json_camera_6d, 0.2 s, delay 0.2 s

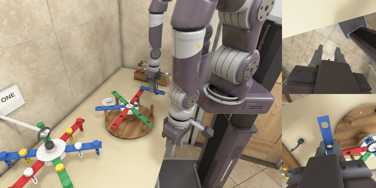R 67 -30 970, 0 83 56, -45 50 -74, 25. L 116 186 579, 0 82 57, 72 -39 57, 38. Base. Camera 1465, 1 -83 -56
{"right": {"position": [0.067, -0.030, 0.970], "rotation": [0.892, 0.257, -0.372, -0.452, 0.502, -0.737], "gripper": 0.025}, "left": {"position": [0.116, 0.186, 0.579], "rotation": [-0.695, -0.408, 0.592, 0.719, -0.393, 0.574], "gripper": 0.038}, "base": [0.000, 0.000, 0.000]}

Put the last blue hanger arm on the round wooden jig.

{"right": {"position": [0.043, 0.023, 0.895], "rotation": [0.997, -0.042, 0.069, 0.081, 0.558, -0.826], "gripper": 0.015}, "left": {"position": [0.116, 0.187, 0.579], "rotation": [-0.696, -0.408, 0.591, 0.718, -0.393, 0.574], "gripper": 0.038}, "base": [0.000, 0.000, 0.000]}
